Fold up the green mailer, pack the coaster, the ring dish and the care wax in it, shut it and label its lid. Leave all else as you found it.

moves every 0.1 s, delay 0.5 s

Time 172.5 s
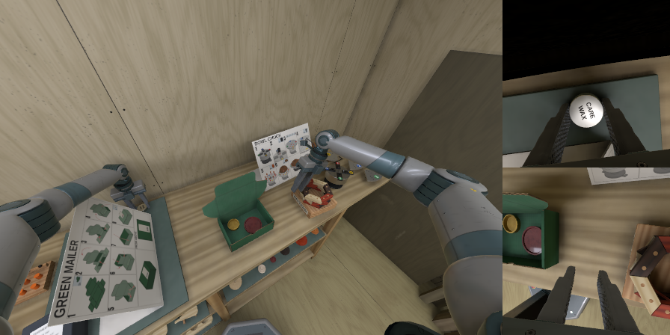C542 R553651375472595488587531538034e626583316 L358690377499600502587500549047e369589297

L530446502
L544452499e493475500
L555462490
L559469480
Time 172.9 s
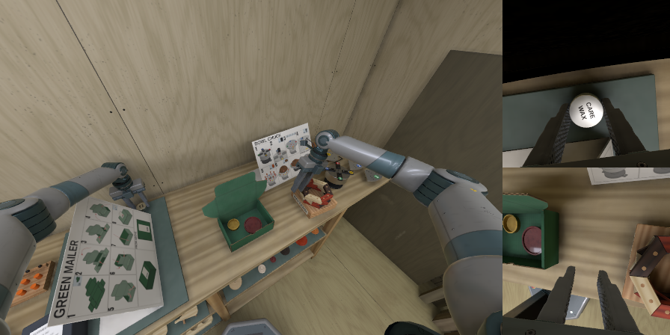C542 R553651375472595488587531538034e626583316 L358686377499600502587500549047e367587296

L561476469
L560481463
L559484460
L558487458e496496496
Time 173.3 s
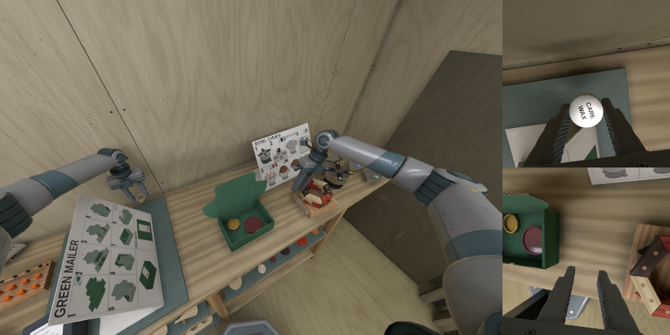C542 R554651375472595488587531538034e626583316 L366668378499600502587500549047e362578294

L558489457e498497498
L558490456e501498502
L558491455
L558492454
